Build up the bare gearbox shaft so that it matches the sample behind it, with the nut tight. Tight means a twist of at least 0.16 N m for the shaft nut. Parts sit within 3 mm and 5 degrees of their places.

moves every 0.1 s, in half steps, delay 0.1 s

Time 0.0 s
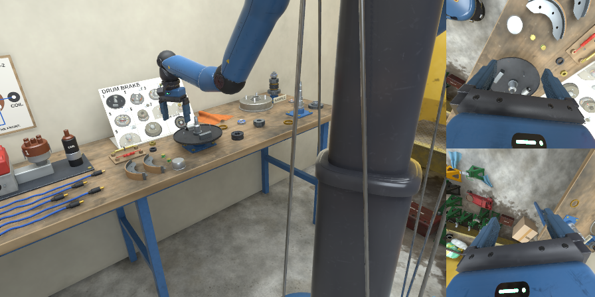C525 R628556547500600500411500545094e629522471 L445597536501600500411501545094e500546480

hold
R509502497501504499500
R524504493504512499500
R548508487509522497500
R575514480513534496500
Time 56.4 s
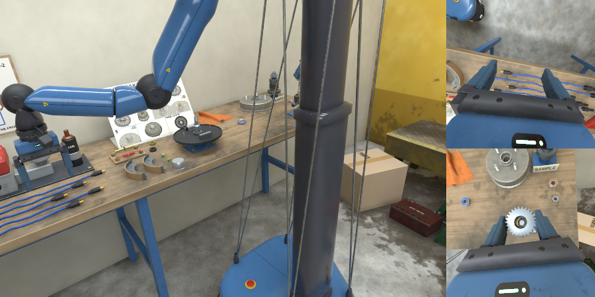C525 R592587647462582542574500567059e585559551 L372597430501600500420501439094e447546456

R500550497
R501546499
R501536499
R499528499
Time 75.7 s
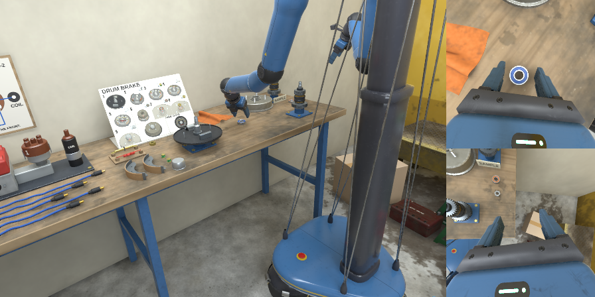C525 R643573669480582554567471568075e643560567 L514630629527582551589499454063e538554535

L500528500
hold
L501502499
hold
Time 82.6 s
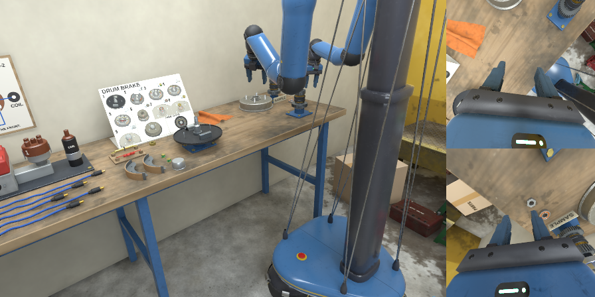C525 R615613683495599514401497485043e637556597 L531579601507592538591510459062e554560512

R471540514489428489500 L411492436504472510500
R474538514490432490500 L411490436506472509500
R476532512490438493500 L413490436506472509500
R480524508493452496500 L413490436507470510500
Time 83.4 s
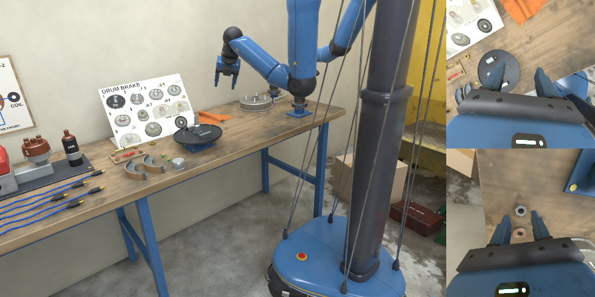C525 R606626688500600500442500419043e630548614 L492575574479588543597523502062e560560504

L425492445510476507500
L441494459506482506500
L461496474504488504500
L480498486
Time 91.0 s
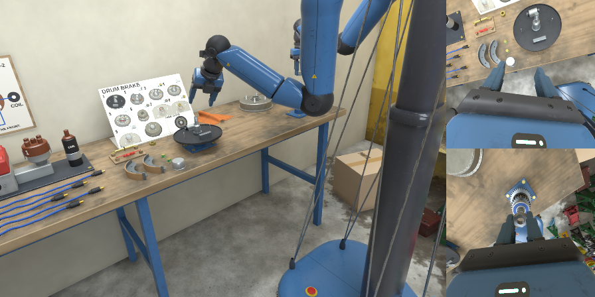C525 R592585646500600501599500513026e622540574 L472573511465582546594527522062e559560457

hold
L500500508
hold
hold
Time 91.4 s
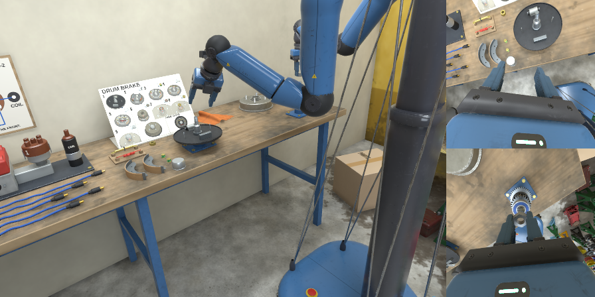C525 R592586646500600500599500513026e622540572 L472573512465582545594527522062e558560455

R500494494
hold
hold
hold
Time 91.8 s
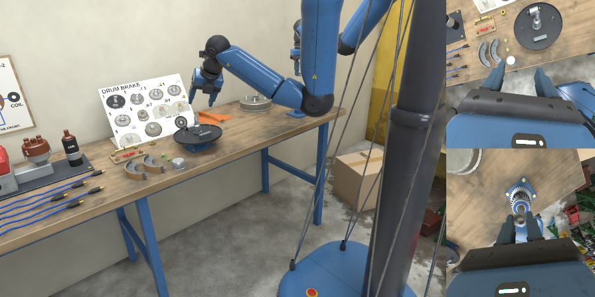C525 R592585645500600500599500513026e622540572 L472573510465582545594527522062e558560455

hold
R501510501
R501518499
R503522497
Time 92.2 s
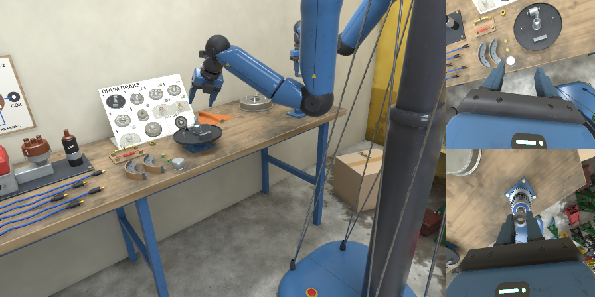C525 R593587646500600500599500513026e622540572 L472573511465582545594527522062e558560455

R503520497
R501514499
hold
hold
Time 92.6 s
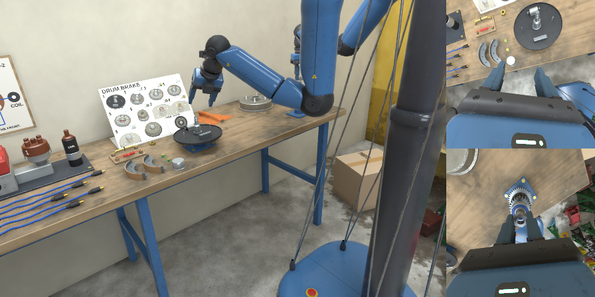C525 R593591646500600500599500513026e622541572 L472573511465582545594527522062e558560455

hold
R500504497
R499512496
R499518496
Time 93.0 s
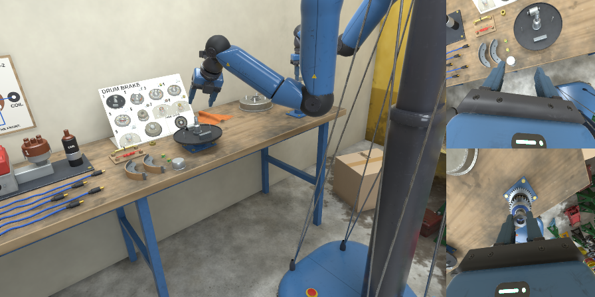C525 R593592645500600500599500513026e622541572 L472573511465582545594527522062e558560455

R501520499
R500518500
R500512500
hold
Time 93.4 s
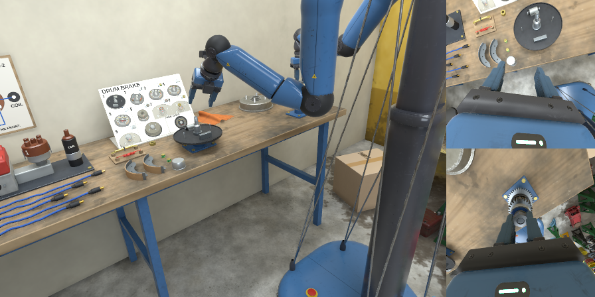C525 R593596645500600500599500513026e622541571 L472573511465582545594527522062e558560455

hold
R500502500500546500500
R500502500500592500500
R500502500500608500500
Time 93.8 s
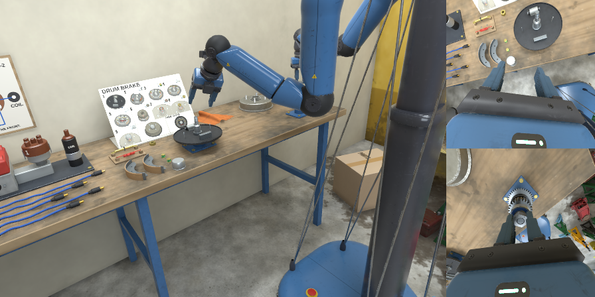C525 R593596645500600500599500490026e622541571 L472573511465582545594527522062e558560455

R500504500500610500500
R500504500500610500500
R500502500500610500500
R499504499500610500500
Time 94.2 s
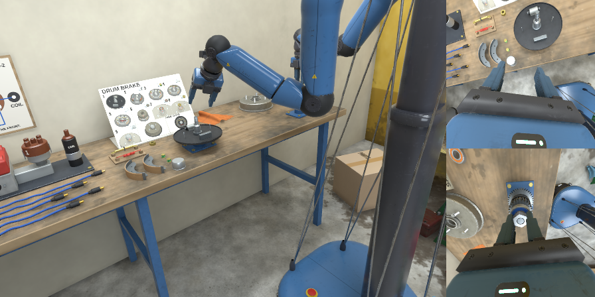C525 R593596645500600500560500420026e622541571 L472573511465582545594527522062e558560455

R499502499500610500500
R499502499499610501500
R501504499499610501500
R501504499500610500500
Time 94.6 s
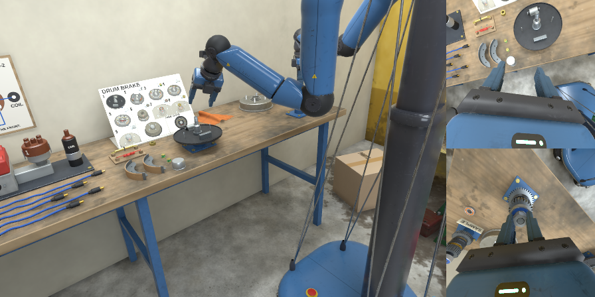C525 R593596645500600500480500402026e622541571 L472573511465582545594527522062e558560455

R500502497500610500500
R499502499499610501500
R500502497499608501500
R500502497500608500500
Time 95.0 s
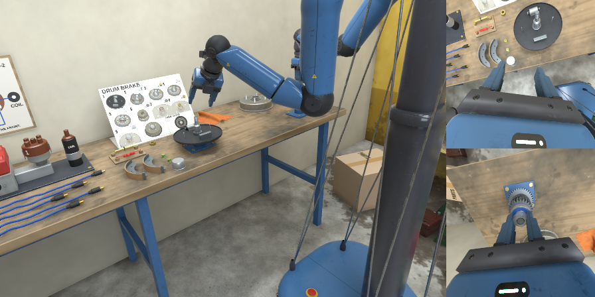C525 R593596645500600500414500449026e622541571 L472573511465582545594527522062e558560455

R500502497499610501500
R499502499499610501500
R499502499500608500500
R499502499500608500500
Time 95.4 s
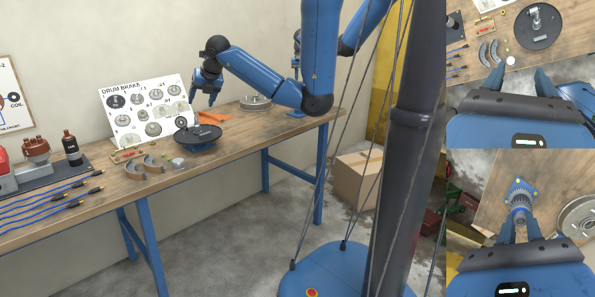C525 R593596645500600500404500530026e622541571 L472573511465582545594527522062e558560455

R499502499499610501500
R499502499500608500500
R499502499500608500500
R499502499500610500500
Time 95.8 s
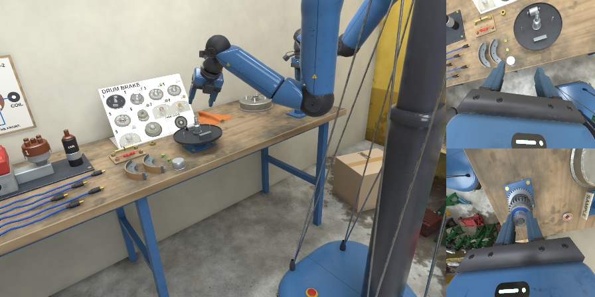C525 R593596645500600500457500590026e622541571 L472573511465582545594527522062e558560455

R499502499500608500500
R499502499500608500500
R499502499500610500500
R499502499500610500500
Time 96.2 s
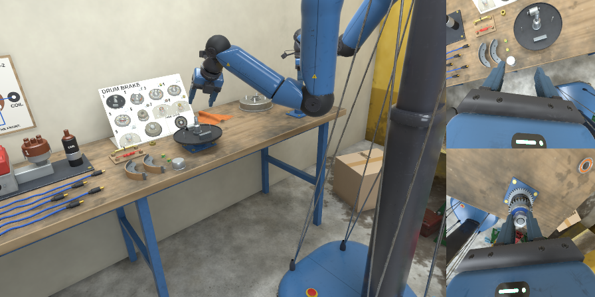C525 R593596645500600500538500592026e622541571 L472573511465582545594527522062e558560455

R499502499500600500500
R499502499500562500500
R499502499500522500500
hold
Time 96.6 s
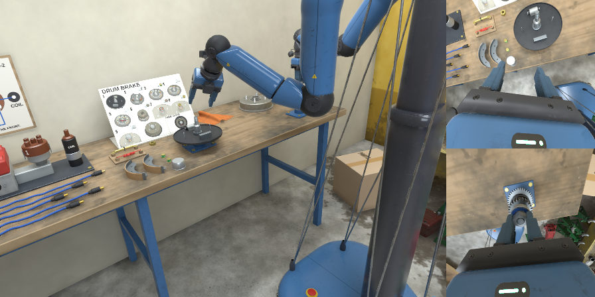C525 R593596645500600500583500555026e622541571 L472573511465582545594527522062e558560455

hold
R499504499500500500514
hold
hold
hold
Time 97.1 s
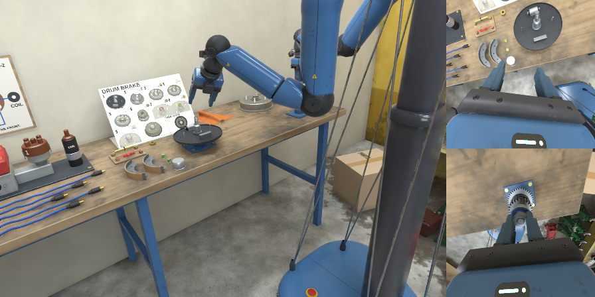C525 R593597645500600500584500554029e622541571 L472573511465582545594527522062e558560455

hold
hold
R501498501500492500500
R501498501500454500500
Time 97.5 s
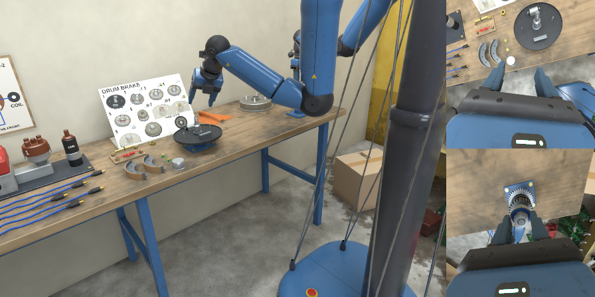C525 R593597645500600500583500555040e622542571 L472573511465582545594527522062e558560455

R500498500500414500500
R500498500500398500500
R500500500500396500500
R500500500500396500500
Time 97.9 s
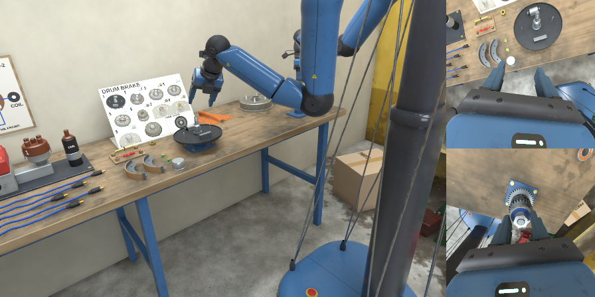C525 R593597645500600500534500594040e622541571 L472573511465582545594527522062e558560455

R501500499499394501500
R501498499499394501500
R500498500501396501500
R500500500501396501500
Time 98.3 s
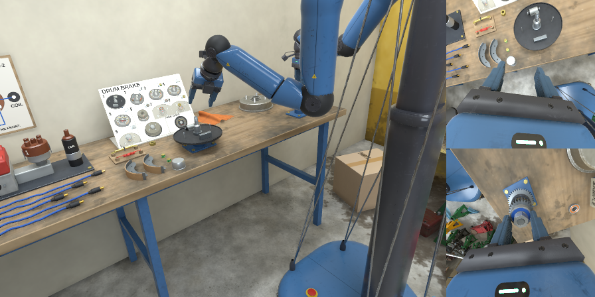C525 R593597645500600500456500590040e622541571 L472573511465582545594527522062e558560455

R500500500500394500500
R500500500500394500500
R499500499500396500500
R500500500500396500500
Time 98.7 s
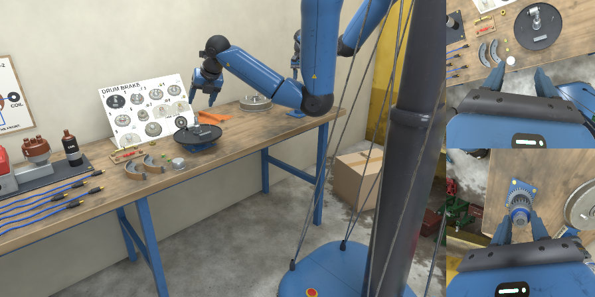C525 R593597645499600500405499530040e622542571 L472573511465582545594527522062e558560455

R500498500500394500500
R500498500500394500500
R500500500500396500500
R501500499500396500500
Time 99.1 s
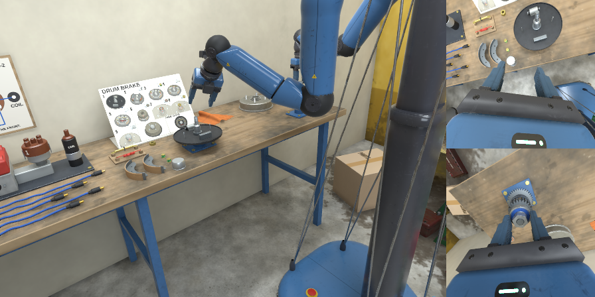C525 R593597645499600499412499452040e622541571 L472573511465582545594527522062e558560455

R501498499500394500500
R500500500500394500500
R500500500501396501500
R500500500501396501500
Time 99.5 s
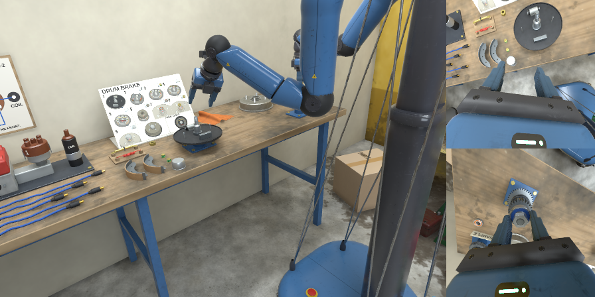C525 R593597645500600499474499404040e622541571 L472573511465582545594527522062e558560455

R500500500500394500500
R500498500500394500500
R500498500500396500500
R501500499500396500500
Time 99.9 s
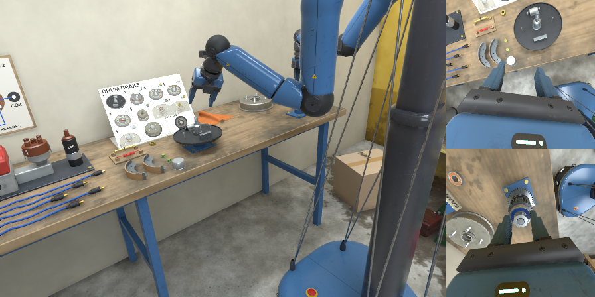C525 R593597645500600499551499414040e622541571 L472573511465582545594527522062e558560455

R500500500501402501500
R500500500501440501500
R500498500500480500500
hold
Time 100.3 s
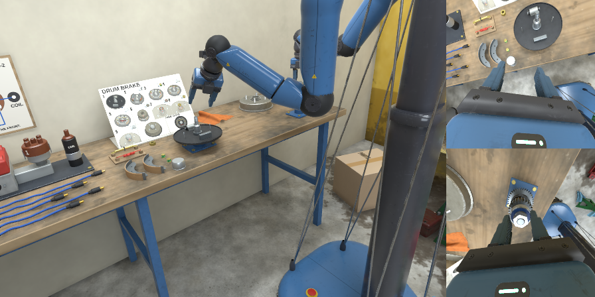C525 R593597645500600500589500455040e622541571 L472573511465582545594527522062e558560455

hold
R501500499500500500460
hold
R500500500
hold
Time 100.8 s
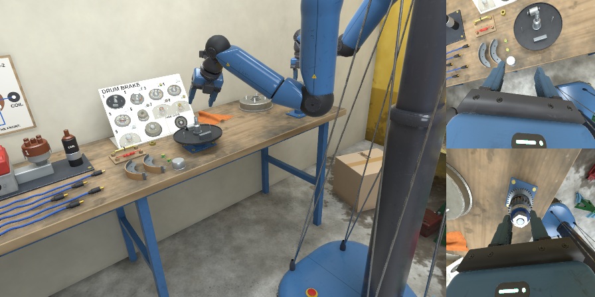C525 R593597645500600499590500456031e622541571 L472573511465582545594527522062e558560455

hold
hold
R500500500500508500500
R500500500500546500500
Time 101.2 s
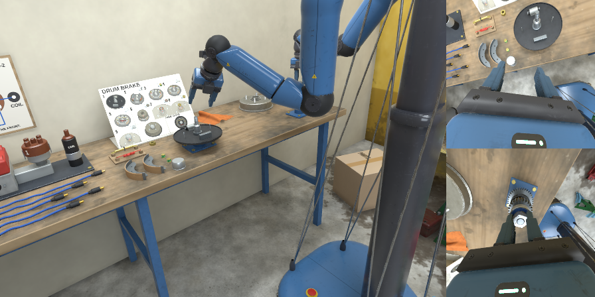C525 R593597645500600499589500455026e622541571 L472573511465582545594527522062e558560455

R500500500500584500500
R500500500500602500500
R500500500500604500500
R500500500500604500500
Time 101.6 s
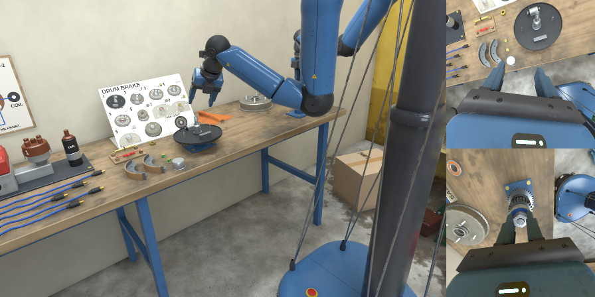C525 R593597645500600500546500411026e622541571 L472573511465582545594527522062e558560455

R501500499499606499500
R501500499499606499500
R501500499499606499500
R500500497499606499500
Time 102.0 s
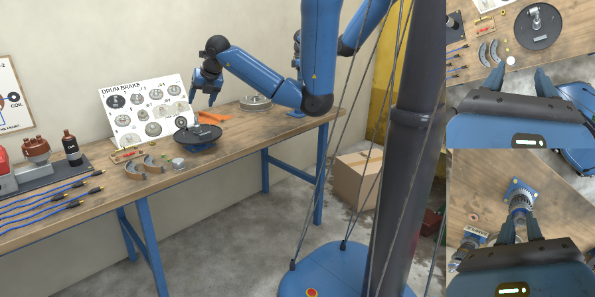C525 R593597645500600500467500405026e622541571 L472573511465582545594527522062e558560455

R500500497499604499500
R500500497499604499500
R500500497499606499500
R500500497499606501500
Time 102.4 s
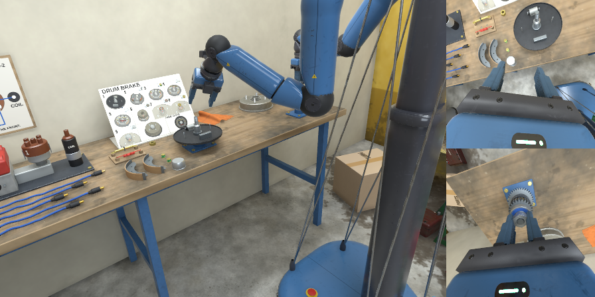C525 R593597645500600500409500458026e622541571 L472573511465582545594527522062e558560455

R500500497499604501500
R500500497497604500500
R500500497499606501500
R500500497499606501500
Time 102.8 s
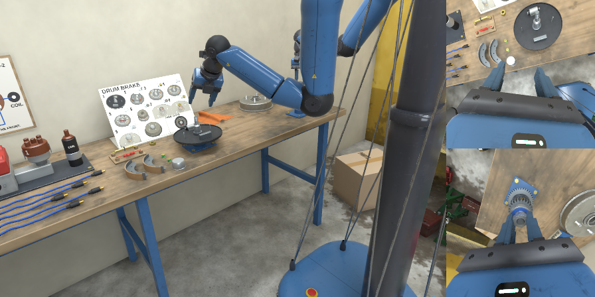C525 R593597645500600500407500536026e622542571 L472573511465582545594527522062e558560455

R499500499499604501500
R499500499499606501500
R499500499499606501500
R499500499499606501500
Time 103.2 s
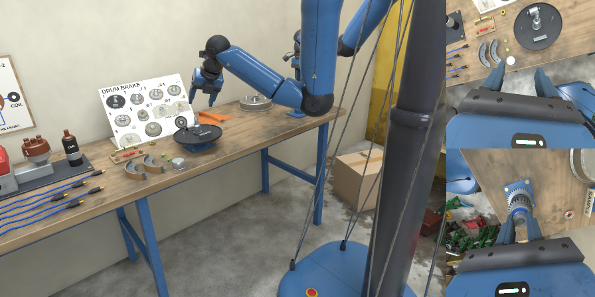C525 R593597645500600500462500592026e622541571 L472573511465582545594527522062e558560455

R499500499500606500500
R499500499500604500500
R499500499499604501500
R499500499500606500500
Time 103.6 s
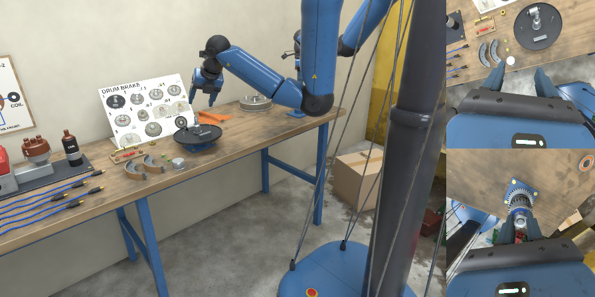C525 R593597645500600500540500592026e622541571 L472573511465582545594527522062e558560455

R499500499500598500500
R499500499500560500500
R499500499500522500500
hold
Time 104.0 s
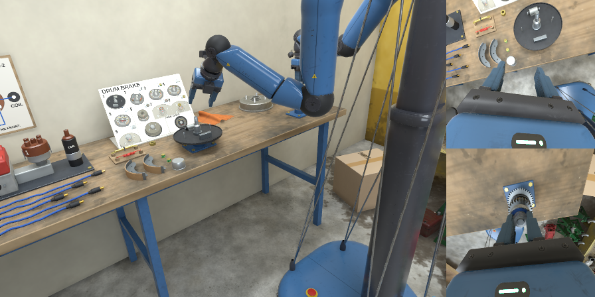C525 R593597645500600500583500555026e622541571 L472573511465582545594527522062e558560455

hold
R499500499500498500514
hold
hold
R500498500500500500500
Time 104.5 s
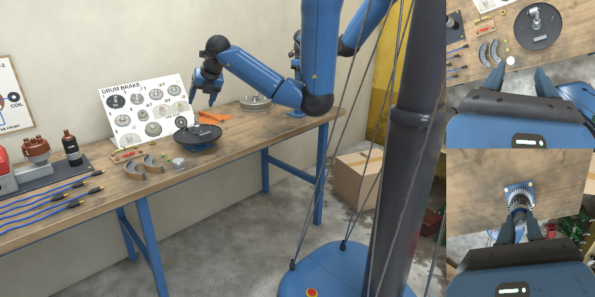C525 R593597645500600500583500555033e622542571 L472573511465582545594527522062e558560455

R501498501500494500500
R501498501500456500500
R500500500500414500500
R500500500501398501500
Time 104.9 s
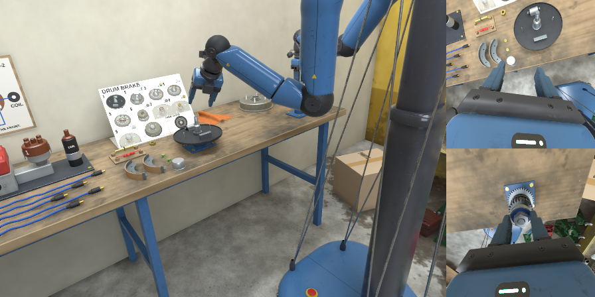C525 R593597645500600500575500567040e622541571 L472573511465582545594527522062e558560455

R500500500501396501500
R500498500500396500500
R500498500499394499500
R500500500500394500500
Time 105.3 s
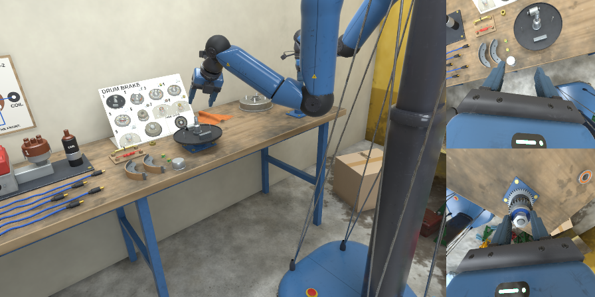C525 R593597645500600500505500600040e622542571 L472573511465582545594527522062e558560455

R500500500500396500500
R501500499500396500500
R500500500500394500500
R500500500500394500500
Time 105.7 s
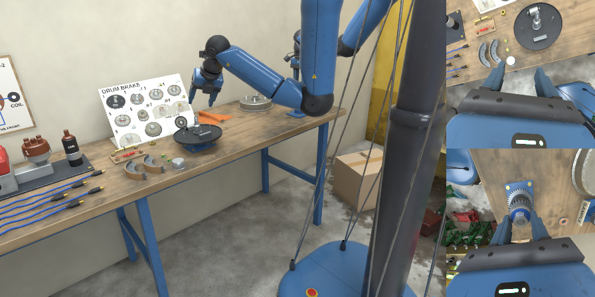C525 R593597645500600500431500573040e622542571 L472573511465582545594527522062e558560455

R500498500500394500500
R500498500500396500500
R500500500500396500500
R501500499500394500500
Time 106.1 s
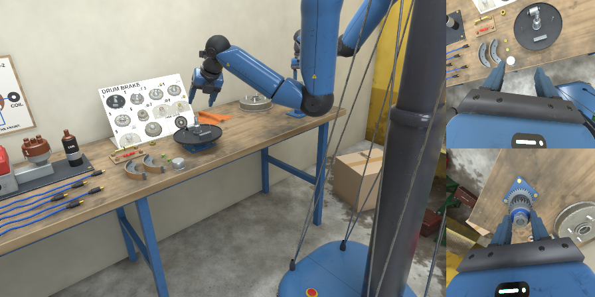C525 R593597645500600500400500501040e622542571 L472573511465582545594527522062e558560455

R501500499500394500500
R500500500500396500500
R500498500500396500500
R500498500500394500500
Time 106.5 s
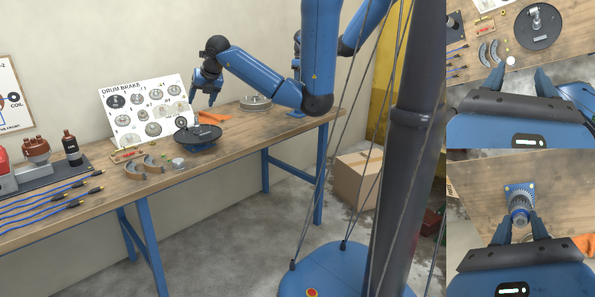C525 R593597645500600500430499428040e622541571 L472573511465582545594527522062e558560455

R500500500500394500500
R500500500500394500500
R500498500500396500500
R500498500500396500500
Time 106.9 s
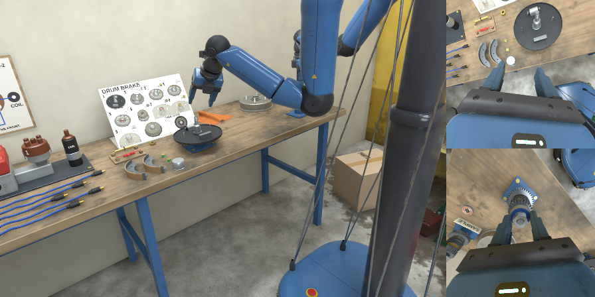C525 R593597645500600499503499400040e622541571 L472573511465582545594527522062e558560455

R500500500500394500500
R500500500501394501500
R501500499501402501500
R501500499500440500500
